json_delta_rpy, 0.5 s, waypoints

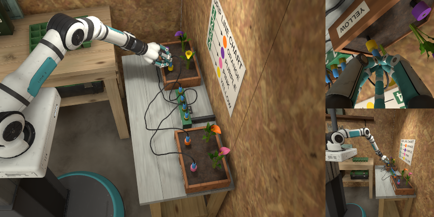R 579 567 147, 73 12 -67, 66 10 74, 8, tips 0 -10 146, 10 -3 146, 7 10 146, -8 10 146, -10 -3 146. Base. Camera 573 -483 1342, -1 54 -84, 100 0 -2

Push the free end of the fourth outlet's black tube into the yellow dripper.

{"arm": {"position": {"x": 0.0, "y": 0.0, "z": -16.0}, "rotation": {"roll": -0.1, "pitch": 0.1, "yaw": 0.0}, "grip": 0.00, "thumb": {"thumb_x": 0.0, "thumb_y": 6.4, "thumb_z": -3.3}, "index": {"index_x": -9.0, "index_y": 2.3, "index_z": -4.7}, "middle": {"middle_x": -6.8, "middle_y": -9.2, "middle_z": -6.1}, "ring": {"ring_x": 7.3, "ring_y": -8.7, "ring_z": -5.2}, "little": {"little_x": 9.5, "little_y": 2.7, "little_z": -5.1}}, "base": {"forward": 0.0, "left": -0.1, "turn_left": 0.0}}
